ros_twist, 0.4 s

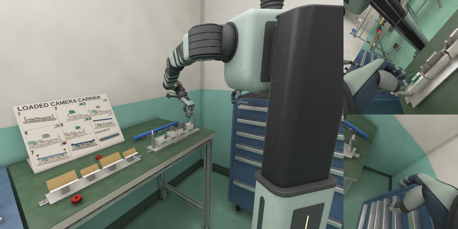R 447 -153 181, 0 0 -100, 100 0 0, 46, tips 13 10 105, 20 69 105, 5 68 105, -8 34 56. L 507 135 114, -1 0 -100, 82 58 0, 1, tips 13 -31 104, 20 -45 105, 5 -46 105, -8 -35 50. Base. Camera -467 443 391, 95 -20 -25, -22 -98 -4

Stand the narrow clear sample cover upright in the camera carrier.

right_twist: {linear: {x: 0.000, y: 0.000, z: 0.000}, angular: {x: 0.00, y: 0.00, z: 0.00}}
right_gripper: {position: 0.046}
right_thumb: {thumb_x: 0.000, thumb_y: 0.000, thumb_z: 0.000}
right_index: {index_x: 0.000, index_y: 0.000, index_z: 0.000}
right_middle: {middle_x: 0.000, middle_y: 0.000, middle_z: 0.000}
right_ring: {ring_x: 0.000, ring_y: 0.000, ring_z: 0.000}
left_twist: {linear: {x: -0.003, y: 0.002, z: -0.001}, angular: {x: 0.00, y: 0.00, z: 0.00}}
left_gripper: {position: 0.000}
left_thumb: {thumb_x: 0.000, thumb_y: 0.000, thumb_z: 0.000}
left_index: {index_x: 0.000, index_y: 0.000, index_z: 0.000}
left_middle: {middle_x: 0.000, middle_y: 0.000, middle_z: 0.000}
left_ring: {ring_x: 0.000, ring_y: 0.000, ring_z: 0.000}
cmd_vel: {linear: {x: 0.000, y: 0.000}, angular: {z: 0.000}}
